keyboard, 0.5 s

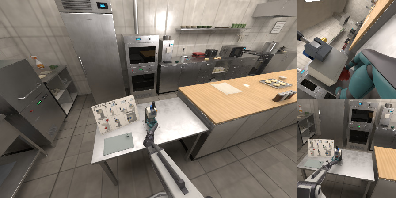R 23 730 659, -40 -14 91, 91 0 40, 29, tips 15 14 122, 15 81 123, 6 37 87, -9 31 79, -18 32 71. Base. Camera 876, 0 59 80, 100 0 0

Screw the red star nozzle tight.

> d6 w27 e1 index 0 -1 0
